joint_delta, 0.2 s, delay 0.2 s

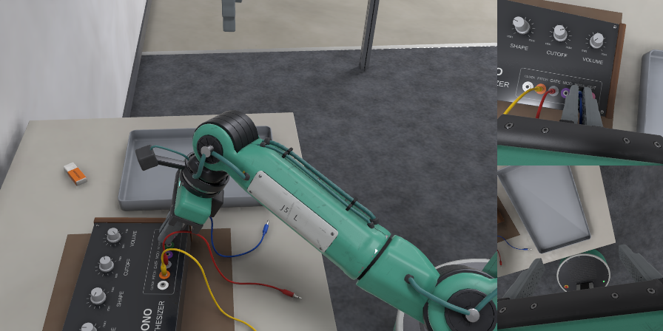R joints 105 17 -93 65 -78 97 -132, 710 -91 303, 0 0 -100, 0 -100 0, 110. L joints 53 26 -40 79 33 -86 34, 782 252 81, 47 4 -88, 9 -100 0, 7. Torso joints 608. Camera 602 846 732, 7 -76 -64, -100 -9 0

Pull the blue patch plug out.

R498495499489500501494500 L492495496481499513495494 T499
